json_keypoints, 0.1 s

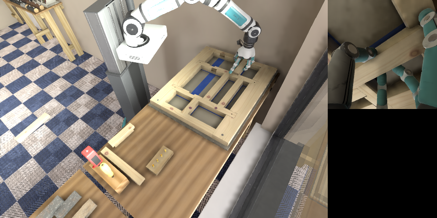R 680 203 64, -4 -2 -100, 95 -30 -3, 37, tips 0 -28 146, 89 -29 145, 16 20 146, -16 20 145, -99 -32 140. Base. Camera 663 -887 900, -32 55 -77, 92 37 -11
{"arm": {"points": [684.9, 205.3, 183.4, 653.4, 211.7, 64.4, 707.4, 194.9, 62.6], "thumb": [0.0, -27.7, 146.2], "index": [88.8, -29.2, 144.9], "middle": [16.0, 19.9, 145.9], "ring": [-15.8, 20.2, 145.3], "little": [-99.4, -32.2, 140.4]}, "base": [0.0, 0.0, 0.000]}

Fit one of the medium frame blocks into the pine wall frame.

{"arm": {"points": [685.0, 205.4, 179.1, 660.5, 209.7, 59.8, 700.5, 197.2, 58.5], "thumb": [0.0, -11.2, 138.2], "index": [89.4, -29.4, 144.7], "middle": [18.5, 11.4, 143.4], "ring": [-19.8, 13.2, 143.8], "little": [-99.6, -32.2, 140.3]}}
